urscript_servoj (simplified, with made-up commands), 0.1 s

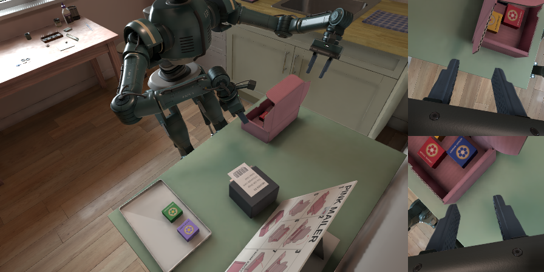R joints 74 47 -72 112 83 -73 7, 465 -107 140, 20 40 -89, 83 -56 -7, 44. L joints 67 38 -40 72 86 -105 -56, 551 239 189, -2 -46 -89, -100 -8 6, 44. Torso joints 358. Base. Camera 915 -695 783, -53 46 -71, 70 71 -7
right: servoj([1.2960, 0.8220, -1.2578, 1.9461, 1.4508, -1.2760, 0.1190])
right: rq_move(152)
left: servoj([1.1779, 0.6574, -0.6948, 1.2574, 1.5094, -1.8412, -0.9729])
left: rq_move(154)
set_torso([0.358])
set_base([0.000, 0.000, 0.0000])

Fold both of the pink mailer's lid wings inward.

right: servoj([1.3238, 0.7977, -1.2316, 1.8196, 1.5513, -1.3130, -0.1507])
set_base([0.000, 0.000, -0.0002])
